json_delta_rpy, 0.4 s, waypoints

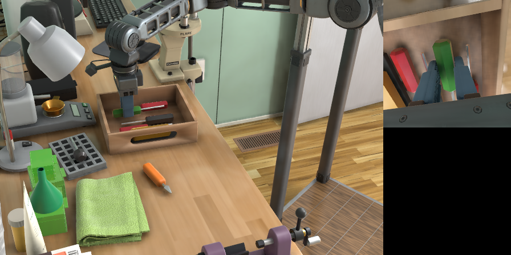R 762 -396 42, -1 1 -100, -53 -85 0, 24. Camera 1602 559 878, -62 -53 -58, -66 75 3

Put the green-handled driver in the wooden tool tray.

{"arm": {"position": {"x": -0.3, "y": 0.3, "z": -11.0}, "grip": 0.01}}
